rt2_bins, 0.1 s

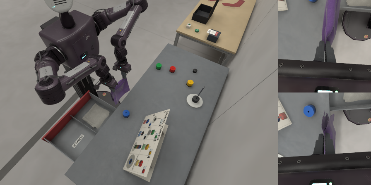R 367 -69 1056, 15 8 -99, -99 2 -15, 3. L 371 69 1057, 15 -12 -98, -99 1 -15, 3. Base. Camera 799 -475 1937, -26 47 -85, 86 52 3

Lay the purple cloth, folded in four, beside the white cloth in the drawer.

0 128 128 128 128 128 128 246 128 128 128 128 128 128 246 117 105 128
